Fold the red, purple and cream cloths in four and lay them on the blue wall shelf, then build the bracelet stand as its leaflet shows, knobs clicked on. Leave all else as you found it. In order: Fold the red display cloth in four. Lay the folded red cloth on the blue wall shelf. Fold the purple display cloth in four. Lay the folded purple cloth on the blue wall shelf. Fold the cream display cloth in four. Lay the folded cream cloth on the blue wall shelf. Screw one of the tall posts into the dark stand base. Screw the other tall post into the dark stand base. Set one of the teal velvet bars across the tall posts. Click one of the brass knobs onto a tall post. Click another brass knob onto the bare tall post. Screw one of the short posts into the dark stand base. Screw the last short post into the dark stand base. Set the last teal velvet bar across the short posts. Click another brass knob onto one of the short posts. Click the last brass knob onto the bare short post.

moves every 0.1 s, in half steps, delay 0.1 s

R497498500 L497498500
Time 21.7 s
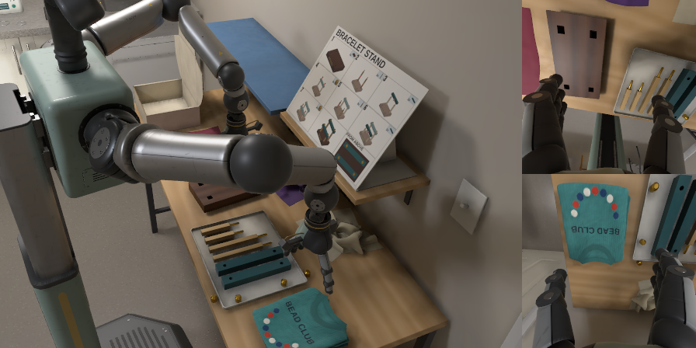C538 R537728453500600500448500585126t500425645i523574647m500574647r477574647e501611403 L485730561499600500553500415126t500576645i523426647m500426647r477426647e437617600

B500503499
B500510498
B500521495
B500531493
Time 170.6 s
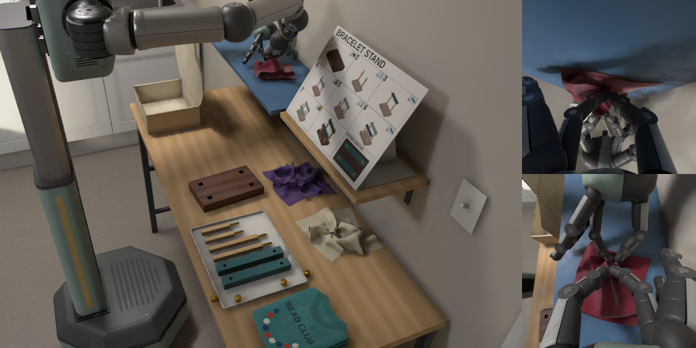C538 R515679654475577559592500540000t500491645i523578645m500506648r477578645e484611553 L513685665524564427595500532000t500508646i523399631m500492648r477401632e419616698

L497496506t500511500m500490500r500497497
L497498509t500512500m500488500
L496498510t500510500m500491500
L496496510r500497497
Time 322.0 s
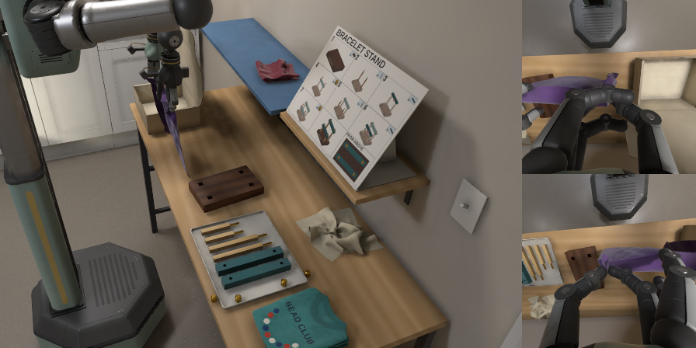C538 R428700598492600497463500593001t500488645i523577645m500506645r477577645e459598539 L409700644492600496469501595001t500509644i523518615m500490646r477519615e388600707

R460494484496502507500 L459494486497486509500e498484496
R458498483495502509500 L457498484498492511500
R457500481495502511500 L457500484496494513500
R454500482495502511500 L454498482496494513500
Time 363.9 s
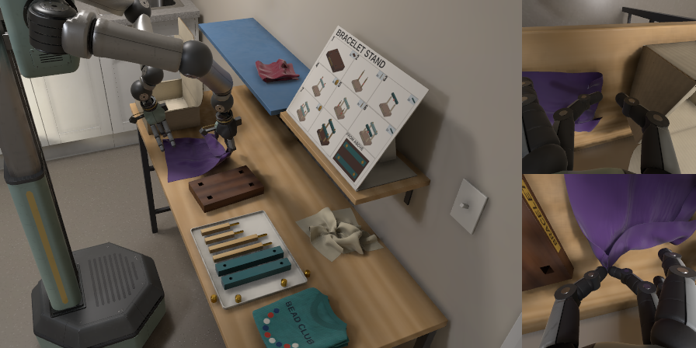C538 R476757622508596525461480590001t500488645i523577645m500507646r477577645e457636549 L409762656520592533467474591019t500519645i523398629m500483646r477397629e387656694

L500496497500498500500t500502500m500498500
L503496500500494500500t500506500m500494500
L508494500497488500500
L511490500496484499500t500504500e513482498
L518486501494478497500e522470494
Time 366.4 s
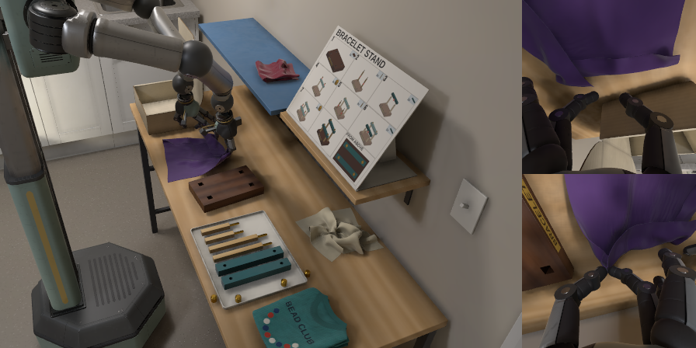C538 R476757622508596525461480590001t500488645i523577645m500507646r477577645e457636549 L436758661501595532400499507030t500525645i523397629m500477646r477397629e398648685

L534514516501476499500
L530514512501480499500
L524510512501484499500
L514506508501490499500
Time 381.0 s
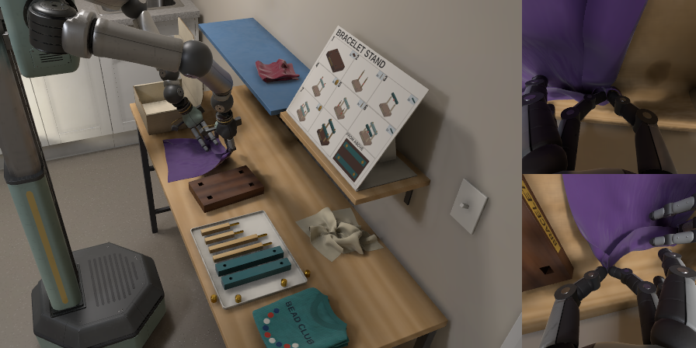C538 R475757622508596525461480590001t500488645i523577645m500507646r477577645e457636549 L452771663551585509474506596000t500507646i523411639m500490647r477410639e382654701

R491496495 L494488495504498501500i500507504r500505503
R490494493499500499500 L491482492507496501500i500507504r500505503
R487492490497500497500 L487476488509496503500i500506503r500504502
R483490489496500499500 L484472491509496503500
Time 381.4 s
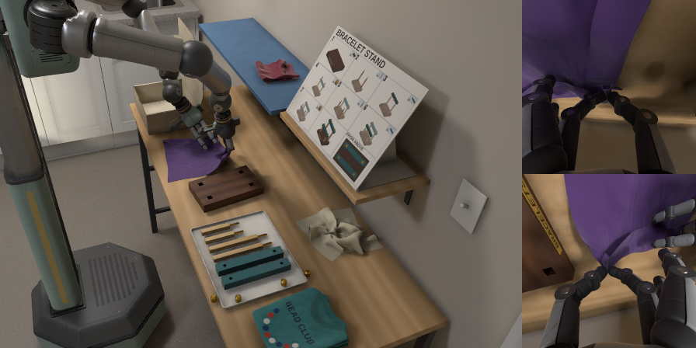C538 R474757621508597524461481590001t500488645i523577645m500507646r477577645e457635549 L450768662551585513472502596000t500507646i523419644m500490647r477415642e382653701

R480490489496500499500 L483472489509496503500r500502501
R477488489496500499500 L481472491507496504500r500502501
R477488487496502499500e503488503 L481472491506496505500i500501500r500502501
R477488487494502497500 L480472492503498506500
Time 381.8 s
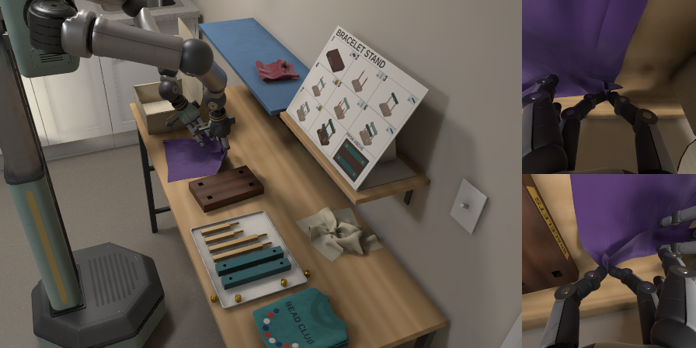C538 R470755619509597521461484591001t500488645i523577645m500507645r477577645e458634547 L447762660548586519469496595000t500507646i523422645m500490647r477418644e383652702

R474488487494502497500 L480472492502500507500r500502501
R473488485496502499500 L481472493503498506500
R471486484496502499500 L480472495503498506500
R471484484496502499500 L479472494503498506500
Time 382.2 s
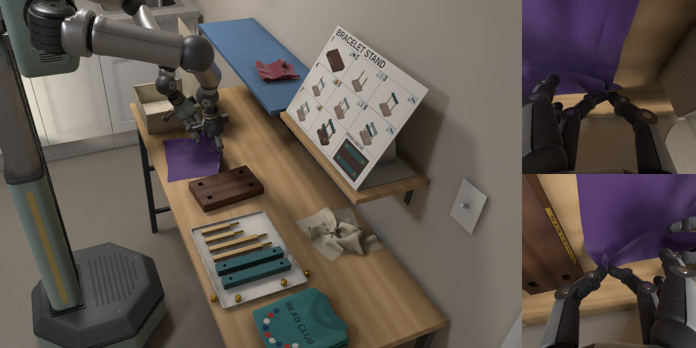C538 R465752616511598518463487592001t500488645i523577645m500507645r477577645e458631547 L443757659544587521468493595000t500507646i523423645m500490647r477420645e382652703

R470484483496504499500 L479472496503498506500
R470486483496504499500 L479474496500498506500
R473486485496502499500 L483478498502500504500
R477488489497500497500 L486482498502500504500e507494496
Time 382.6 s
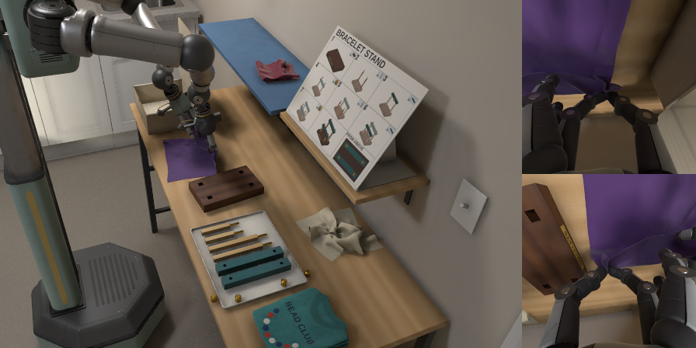C538 R458749612512598514465491593001t500488645i523577645m500507645r477577645e459630545 L438751658540589522468491594000t500507646i523422645m500490647r477420645e381652704

R486492492499500499500 L489488498
R490494493 L493492499
hold
L499498499501500501500
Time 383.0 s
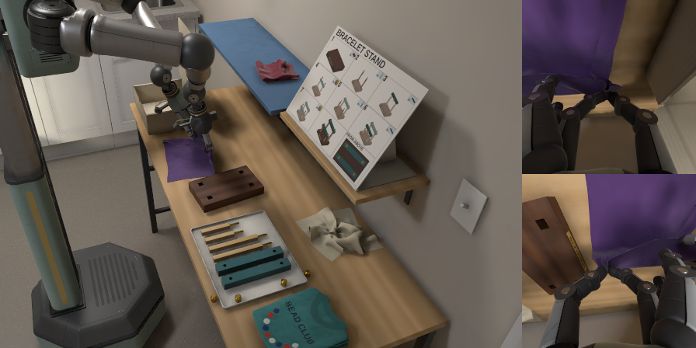C538 R456748611513598513464492593001t500488645i523577645m500507645r477577645e459629544 L437749658539589523468490594000t500507646i523422645m500490647r477420645e381651704

hold
hold
hold
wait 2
R496496499499502499500 L494494500
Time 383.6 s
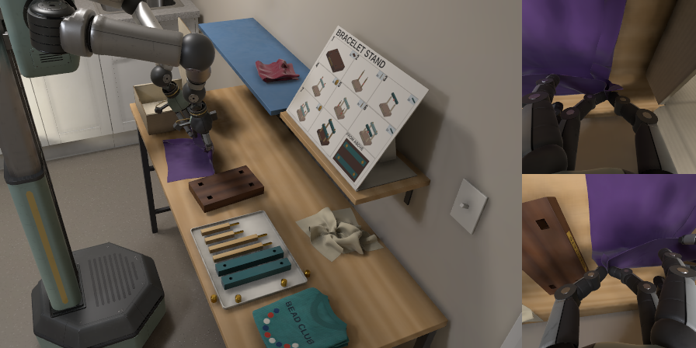C538 R456748611513598513465492593001t500488645i523577645m500507645r477577645e459629544 L437749658538589523468489594000t500507646i523422645m500490647r477420645e382651704

R491492497 L492490500499500501500
R487484496499500501500 L487484502497500506500
R481478493499500504500 L484476502496500507500
R476472491497502503500e503480503 L477466504495500509500
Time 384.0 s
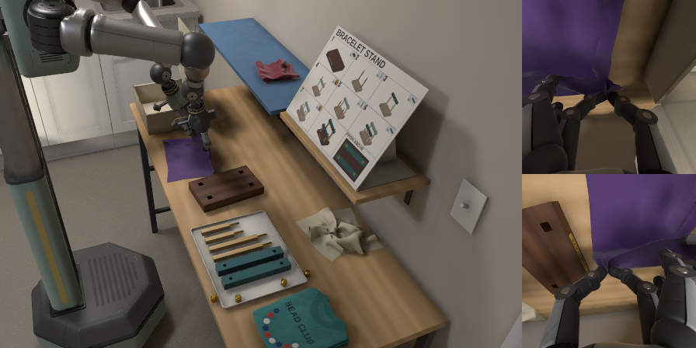C538 R454746611512598512465493593001t500488645i523577645m500507645r477577645e459628544 L435747658536591522469490594000t500507646i523422645m500490647r477420645e381650705

R471466490497504503500 L472462504495500511500
R470462491496502504500 L472458504495500511500
R470462491496502504500 L475458504495500511500e509462511
R470462491496504504500 L475458501493500513500e514448511
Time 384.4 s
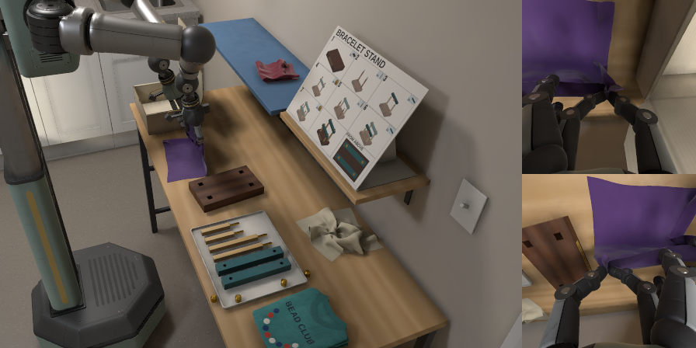C538 R448739609510599510467494594001t500488645i523577645m500507645r477577645e460623544 L429739659529594518469492595000t500507646i523422645m500490647r477420645e380646708

R470460491496504504500 L475458501493500513500e513444512
R471460490495502506500 L475460501493500513500e509444514
R470460491493502504500 L476460502493502513500e506444514
R471460492494504503500m500491496 L476458502490502513500e500444514
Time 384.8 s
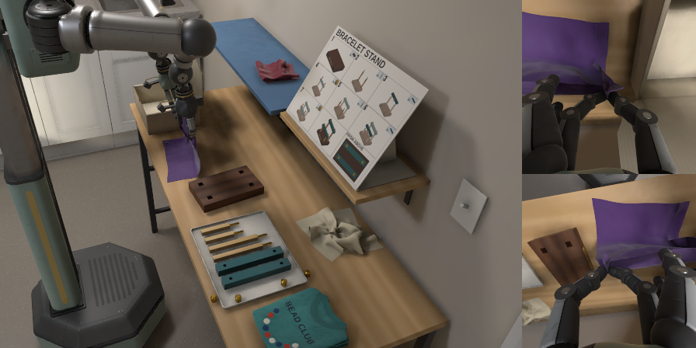C538 R442730607506600507469496595001t500488645i523577645m500507646r477577645e460619544 L424730659520597513470494595000t500507646i523422645m500490647r477420645e382635711

R473462491494504503500 L475460501490500513500e498448514
R477466492494502503500 L479466499493500510500e499454510
R483472495494500503500 L484474499495500509500e497466509
R489482495496502502500 L490482499e497480506
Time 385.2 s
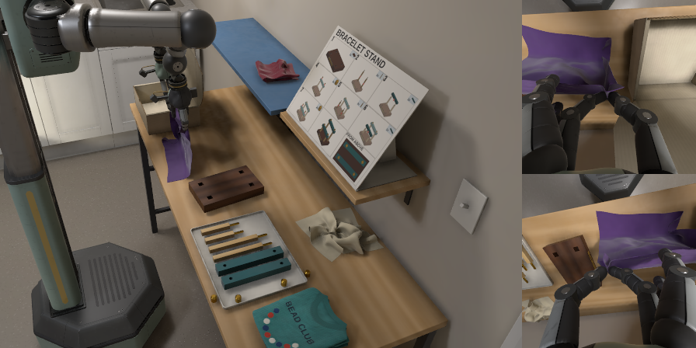C538 R437722606504600503471498596001t500488645i523577645m500507646r477577645e460614545 L420722659512599506471497596000t500507646i523422645m500490647r477420645e382623714

R493488496 L494488500497500503500
R494494497t500508497m500489495
Rt500509496m500487494
Rt500511496m500485493
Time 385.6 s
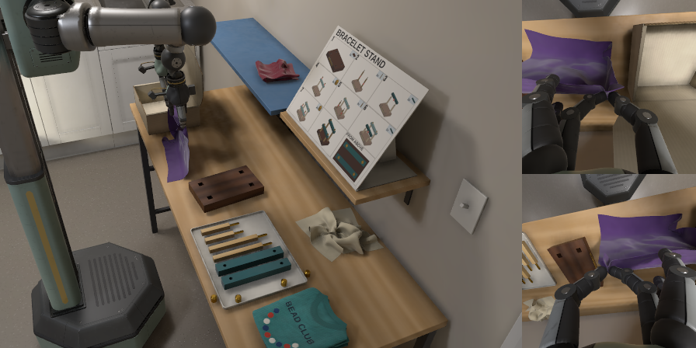C538 R436720605503600501472500596001t500489644i523577645m500507646r477577645e460612546 L419720659510599504471499596000t500507646i523422645m500490647r477420645e381621715

Rt500512494m500482491
Rt500513494m500480490
Rt500515493m500478488
hold
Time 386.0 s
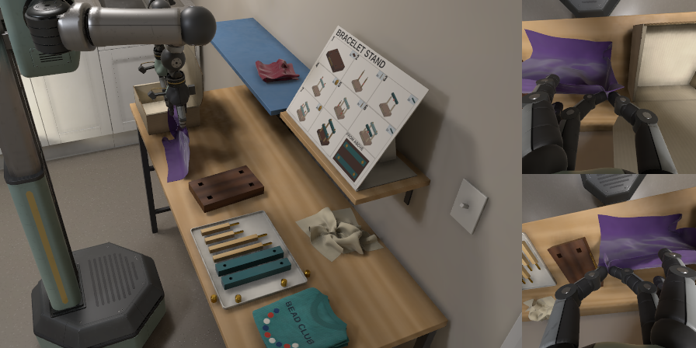C538 R436720605503600501472500596001t500489644i523577645m500507646r477577645e460612546 L419720659510599504471499596000t500507646i523422645m500490647r477420645e381621715

hold
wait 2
R499498499 L497496500
R499494499 L497494500
R499490499 L499490499
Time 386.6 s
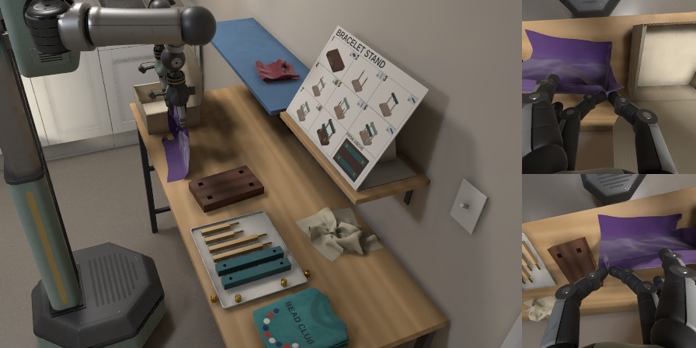C538 R436720605503600501472500596000t500489644i523577645m500507646r477577645e460612546 L419720659510599504471499596000t500507646i523422645m500490647r477420645e381620715

R497486497 L499484499500500503500e506478500
R497480497 L497478500e507466498
R498476496 L499472501500500503500e504468498
R498476496 L497472500
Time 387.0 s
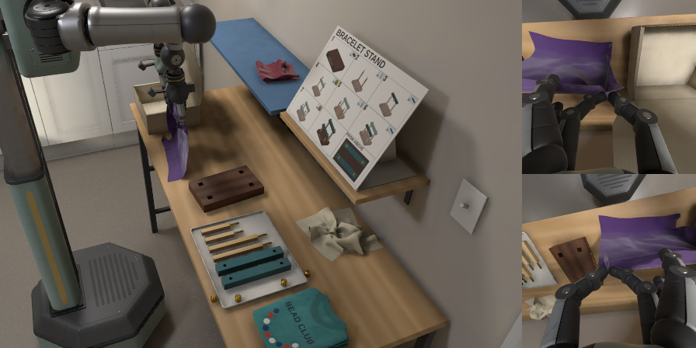C538 R435717605503600501472500596000t500489644i523577645m500507646r477577645e460610546 L419717659509600504471499596000t500507646i523422645m500490647r477420645e382616715

R497476497 L499472501500502503500
R497478497 L499476501e499476501
R497482497 L499482501499500501500e500470500
R497488497 L497488500e503476494
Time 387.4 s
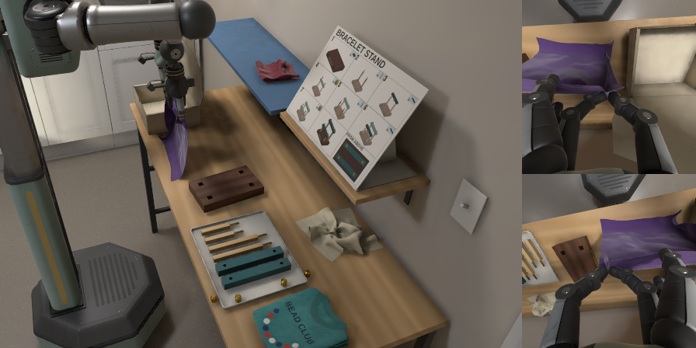C538 R435712605503600502472499596000t500489644i523577645m500507646r477577645e460607545 L419712659507600503472499596000t500507646i523422645m500490648r477420645e381611715

R500494497 L497492500e503480497
Le501492499
hold
hold
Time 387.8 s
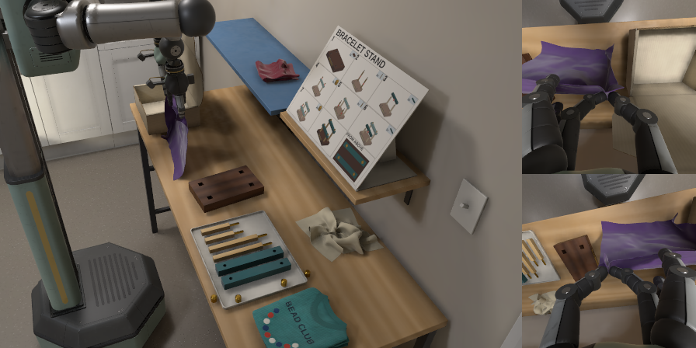C538 R436710605503600502472499596000t500489644i523577645m500507646r477577645e460605544 L418709659507600502472500596000t500507646i523422645m500490647r477420645e381607715

hold
R497500497
hold
hold
hold
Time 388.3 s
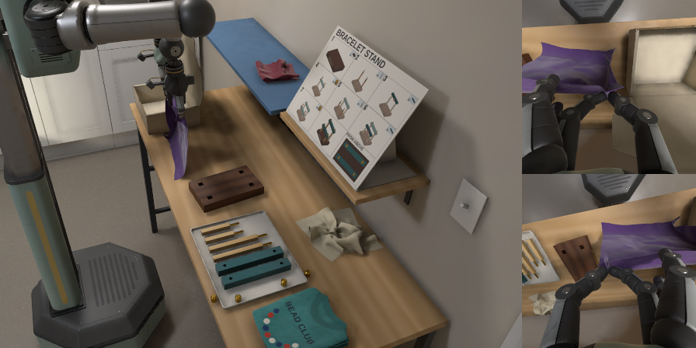C538 R435711605503600502472499596000t500489644i523577645m500507646r477577645e460606544 L418710659507600502472500596000t500507646i523422645m500490648r477420645e381607715

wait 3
R498498496 L499498501
R498496496 L499494501
R499494499 L499492501
R499494499 L497488500
R499490499 L497484500
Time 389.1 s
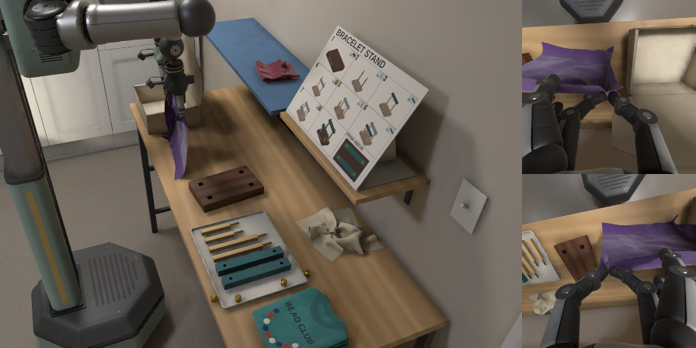C538 R435710605503600502472499596000t500489644i523577645m500507646r477577645e460606544 L418709659507600502472500596000t500507646i523422645m500490648r477420645e381607715

R498488496 L497482500
R498486496 L497480500
R498486496 L499480501
R499488499 L499482501
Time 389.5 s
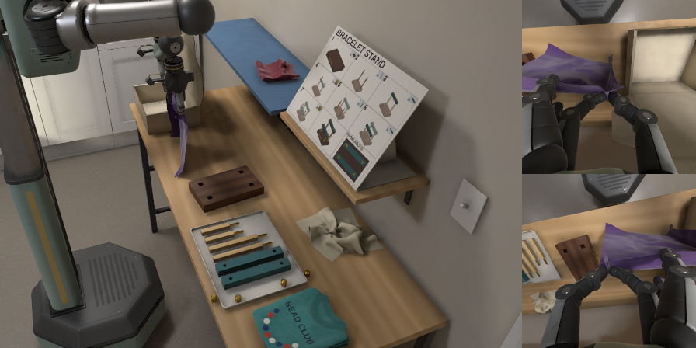C538 R435707605503600502472499596000t500489644i523577645m500507646r477577645e460604544 L418705659507600502472500596000t500507646i523422645m500490648r477420645e380605715

R499492499 L497486500
R498494496 L497490500
R498496496 L499494501
hold
